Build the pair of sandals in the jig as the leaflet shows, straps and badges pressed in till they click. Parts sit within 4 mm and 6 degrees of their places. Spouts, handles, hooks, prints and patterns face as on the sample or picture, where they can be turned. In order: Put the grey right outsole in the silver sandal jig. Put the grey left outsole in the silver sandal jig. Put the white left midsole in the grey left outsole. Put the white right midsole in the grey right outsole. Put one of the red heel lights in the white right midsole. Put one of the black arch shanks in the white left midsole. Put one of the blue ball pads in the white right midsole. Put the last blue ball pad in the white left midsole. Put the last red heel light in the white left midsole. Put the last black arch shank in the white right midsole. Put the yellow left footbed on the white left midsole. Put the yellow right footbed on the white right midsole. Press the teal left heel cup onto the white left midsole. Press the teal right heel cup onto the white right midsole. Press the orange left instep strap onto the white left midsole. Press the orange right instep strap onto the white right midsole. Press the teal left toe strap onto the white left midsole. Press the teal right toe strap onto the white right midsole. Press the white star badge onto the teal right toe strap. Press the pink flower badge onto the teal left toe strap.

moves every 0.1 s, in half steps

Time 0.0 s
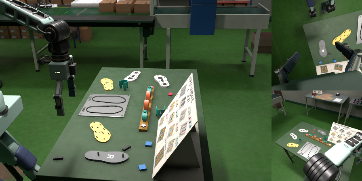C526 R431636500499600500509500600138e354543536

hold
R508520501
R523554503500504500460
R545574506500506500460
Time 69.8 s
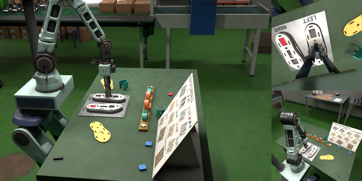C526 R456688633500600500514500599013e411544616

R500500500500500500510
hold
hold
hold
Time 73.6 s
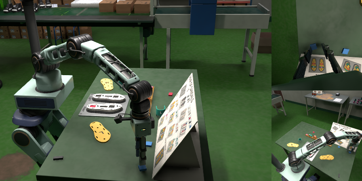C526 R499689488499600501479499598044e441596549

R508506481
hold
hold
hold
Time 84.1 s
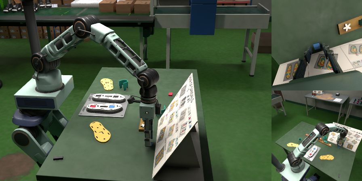C526 R508692524500600500522500598044e446578570

R500518502
R500512500
R500506500
hold
R500500500500500500472
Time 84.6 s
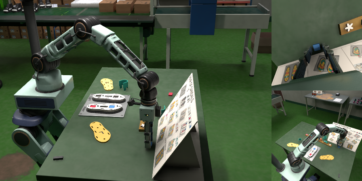C526 R508694524500600500522500598044e446580569

hold
hold
hold
hold
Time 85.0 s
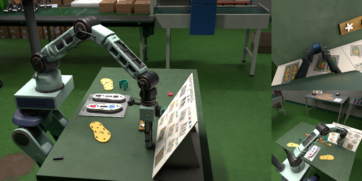C526 R508694524500600500522500598027e446580569

hold
hold
hold
hold
hold
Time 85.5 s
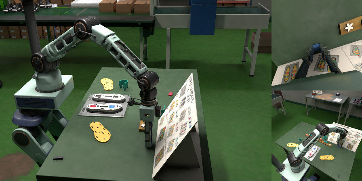C526 R508694524500600500522500598026e446580569

R500490502
R497476506
R489456524
R482442545502500502500
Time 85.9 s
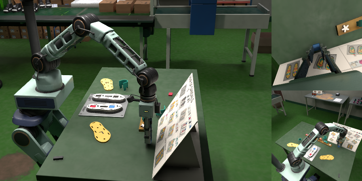C526 R507689527500600500522500598026e444576571

R475444568502498502500
R467458585504498503500
R464480592504498503500
R464494592504498503500
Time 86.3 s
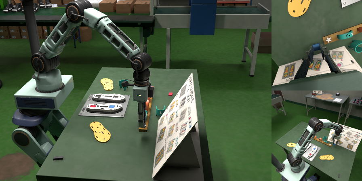C526 R500680544499600502521498598026e437563581

R462500594504498503500
R464500593504498503500
R464500595504496503500
R462500596504496503500
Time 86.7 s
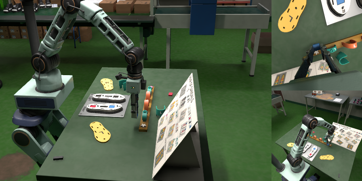C526 R492680565497600504518496598026e431556590

R462500594504498503500
R462500594504498503500
R464500593
R464500595504498503500
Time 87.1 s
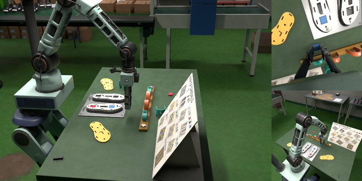C526 R484680586495600506517495598026e424550598

R464500593504498503500
R462502594504498503500
R462500594504498503500
R464500595504498503500
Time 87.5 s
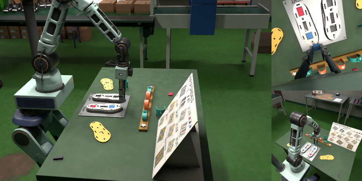C526 R476680607493599509516493598026e419547605

R464506593504496503500
R465512589
R471518574504498501500
R479520555
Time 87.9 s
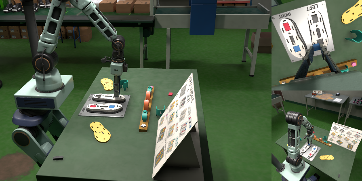C526 R468682626491599510514491599026e417546610

R488518530
R495512511
hold
hold
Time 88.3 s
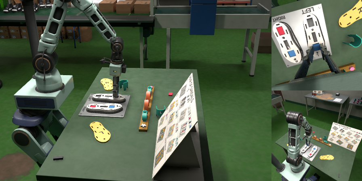C526 R467685630491599511514490599026e419547611

hold
hold
R500500500
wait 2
R500504500
R500510500
hold
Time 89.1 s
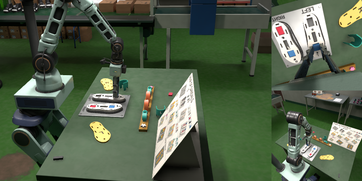C526 R467686630491599511514490599026e420547611

R502504498
hold
R504502497
R502506500496500497500
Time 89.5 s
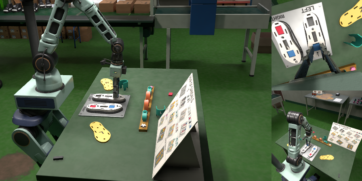C526 R467686629491599511514490599026e421547611

R498508502489500491500
R495508505484500488500
R495506505484500488500
R499502504491500493500
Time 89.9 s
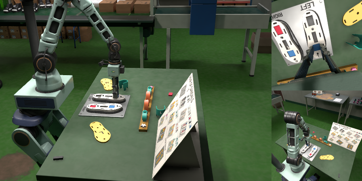C526 R467688630499600501513499599026e418547616

hold
hold
R500500498500500500510
hold
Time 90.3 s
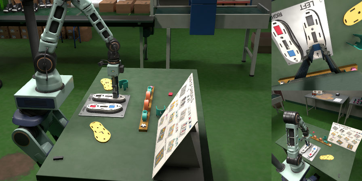C526 R467688630499600500513500599030e418546616

R500500500
hold
hold
hold
R500492500
